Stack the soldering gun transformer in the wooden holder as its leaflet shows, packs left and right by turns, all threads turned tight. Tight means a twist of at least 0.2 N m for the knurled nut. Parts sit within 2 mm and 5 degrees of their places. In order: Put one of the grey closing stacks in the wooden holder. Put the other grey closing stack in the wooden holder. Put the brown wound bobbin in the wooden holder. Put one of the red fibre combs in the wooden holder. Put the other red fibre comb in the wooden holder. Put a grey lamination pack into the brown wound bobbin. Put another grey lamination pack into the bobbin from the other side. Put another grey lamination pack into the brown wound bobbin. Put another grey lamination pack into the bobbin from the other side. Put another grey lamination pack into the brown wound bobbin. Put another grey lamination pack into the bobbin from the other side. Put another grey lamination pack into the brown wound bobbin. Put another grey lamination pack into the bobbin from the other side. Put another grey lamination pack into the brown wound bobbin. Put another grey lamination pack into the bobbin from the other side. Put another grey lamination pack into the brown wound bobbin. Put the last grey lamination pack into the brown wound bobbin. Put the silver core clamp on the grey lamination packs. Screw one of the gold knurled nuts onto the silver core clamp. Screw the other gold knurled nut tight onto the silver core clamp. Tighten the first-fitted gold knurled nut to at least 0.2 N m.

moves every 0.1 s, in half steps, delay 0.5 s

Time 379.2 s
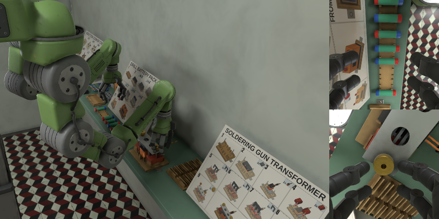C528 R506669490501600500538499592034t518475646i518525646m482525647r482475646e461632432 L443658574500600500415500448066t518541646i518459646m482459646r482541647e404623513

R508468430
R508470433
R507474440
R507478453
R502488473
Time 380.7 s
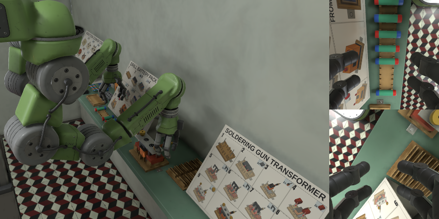C528 R510653463500600500538500592034t518475646i518525646m482525647r482475646e455619417 L443658574500600500414500448066t518541646i518459646m482459646r482541647e404623513

hold
hold
hold
hold
hold
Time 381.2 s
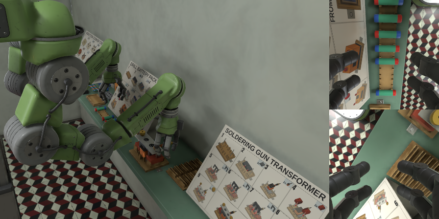C528 R510653463500600500538500592034t518475646i518525646m482525647r482475646e455619417 L443658574500600500415500448066t518541646i518459646m482459646r482541647e404623513

done
